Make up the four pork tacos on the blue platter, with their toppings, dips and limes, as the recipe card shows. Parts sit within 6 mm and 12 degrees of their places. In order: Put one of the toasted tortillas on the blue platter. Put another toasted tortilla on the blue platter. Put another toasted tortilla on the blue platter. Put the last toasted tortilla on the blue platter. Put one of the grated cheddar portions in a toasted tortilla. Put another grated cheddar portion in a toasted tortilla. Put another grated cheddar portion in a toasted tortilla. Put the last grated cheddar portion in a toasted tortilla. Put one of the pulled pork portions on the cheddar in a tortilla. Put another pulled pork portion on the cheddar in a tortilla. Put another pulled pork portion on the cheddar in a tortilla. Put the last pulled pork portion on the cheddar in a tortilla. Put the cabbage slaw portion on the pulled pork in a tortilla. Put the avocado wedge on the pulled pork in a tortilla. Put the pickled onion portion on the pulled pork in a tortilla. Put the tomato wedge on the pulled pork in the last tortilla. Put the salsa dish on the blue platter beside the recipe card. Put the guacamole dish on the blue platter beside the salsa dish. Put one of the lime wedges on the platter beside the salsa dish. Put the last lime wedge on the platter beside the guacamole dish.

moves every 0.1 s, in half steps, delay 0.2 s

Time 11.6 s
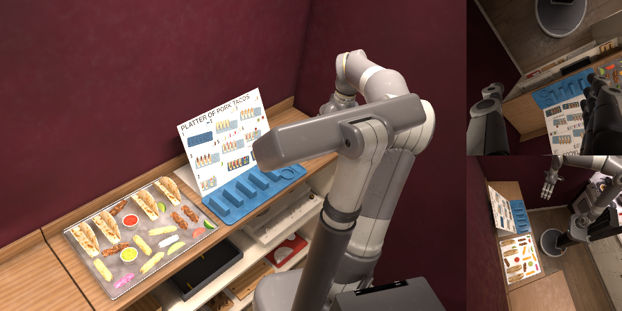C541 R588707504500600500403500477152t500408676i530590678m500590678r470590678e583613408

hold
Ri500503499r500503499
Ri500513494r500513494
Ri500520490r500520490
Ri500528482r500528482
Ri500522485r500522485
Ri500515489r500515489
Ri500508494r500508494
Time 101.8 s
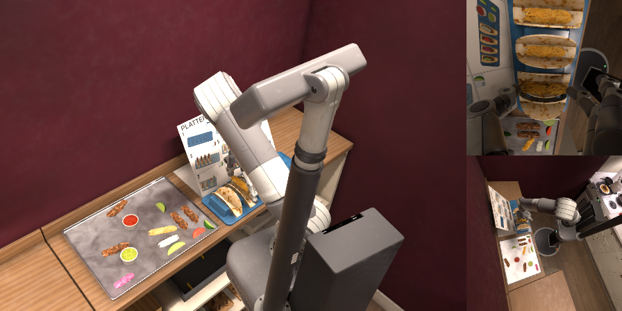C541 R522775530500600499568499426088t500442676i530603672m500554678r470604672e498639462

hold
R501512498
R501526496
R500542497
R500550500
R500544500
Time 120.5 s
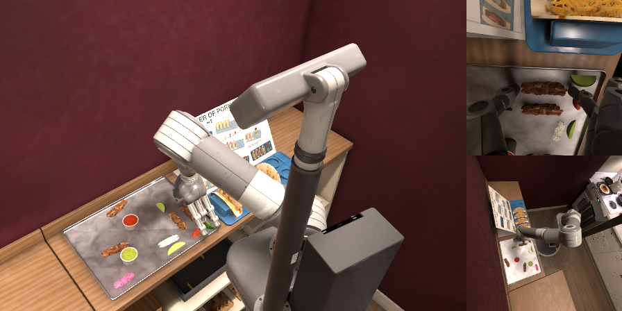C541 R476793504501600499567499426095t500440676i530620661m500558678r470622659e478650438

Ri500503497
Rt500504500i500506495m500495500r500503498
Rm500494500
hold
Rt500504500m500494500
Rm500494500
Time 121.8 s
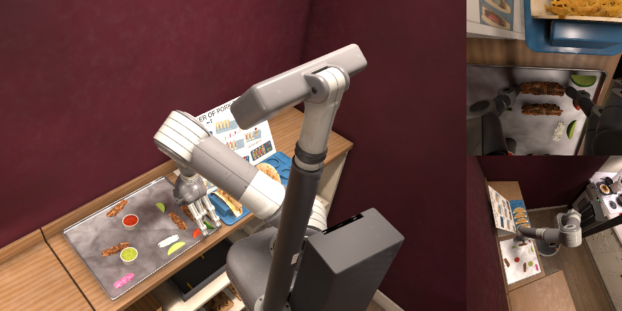C541 R476792504501600499567499426088t500441676i530624657m500552678r470624657e478650438

Ri500491507m500486499r500492506
Rt500509500i500491507r500492506
Ri500493505r500492505
R500502500i500493505r500492505
R500494500t500507500i500496502m500489499r500492505
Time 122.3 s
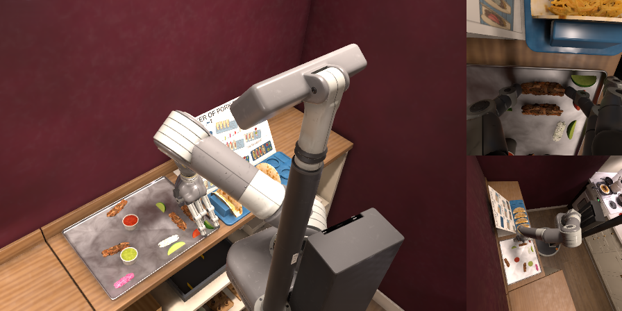C541 R476793504501600499567499426083t500445675i530614666m500551678r470614665e478650438

R500480500t500506500i500497502m500490500r500492505
R500458500i500499500m500491500r500492505
R502442501t500505500i500498501m500492500r500493503
R503432503i500499500r500497501
R506430505i500498501r500501499
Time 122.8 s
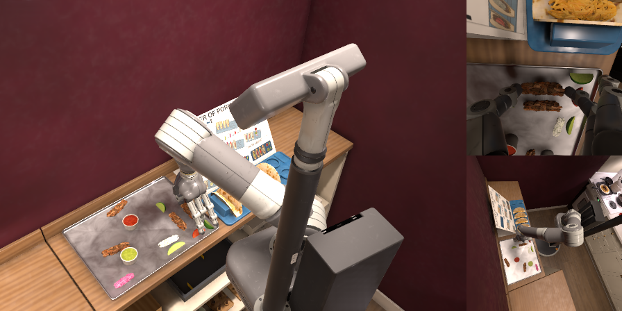C541 R476788504501600499567499426082t500445676i530607671m500550678r470602673e480648436

R530446520m500492499r500504498
R557466537i500498501r500504498
R579484555t500505500i500499500m500493499
R593494564r500503499
R599500566
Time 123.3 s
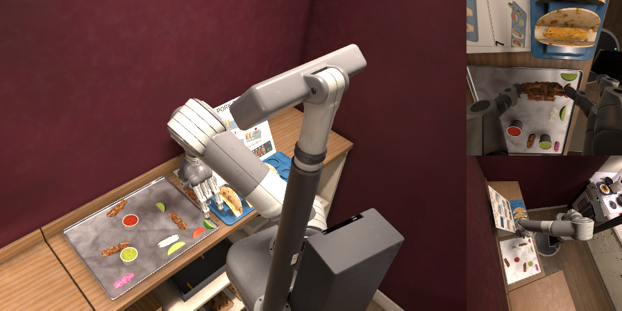C541 R482772509500600500567499426082t500445676i530604672m500550678r470601673e487638435

R599500566i500501499r500502499
R597500565
R597500565
R597500565
R599500566
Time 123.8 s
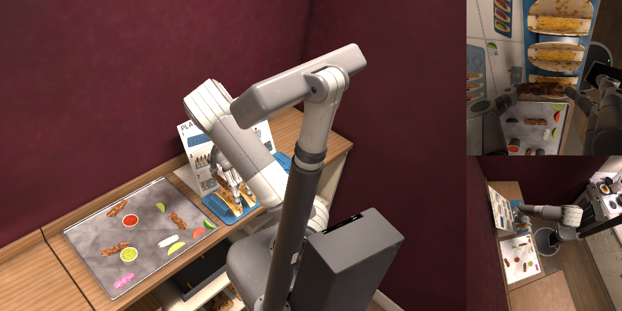C541 R509772527500600499567499426083t500445676i530604671m500551678r470604672e494638454

R599500566
R597500562
R588504557
R576508550
R552512535
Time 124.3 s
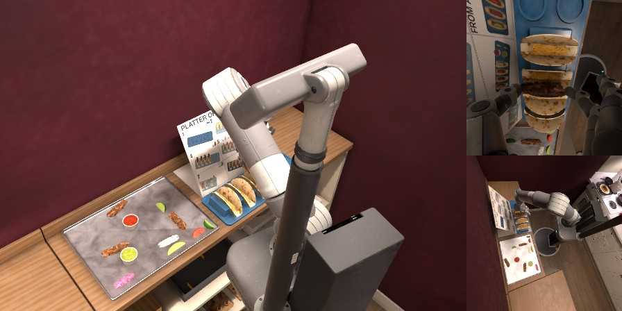C541 R533772543500600499567499426083t500445676i530604671m500551678r470604671e504642474

R530514520
R512508507
R503502503
hold
hold
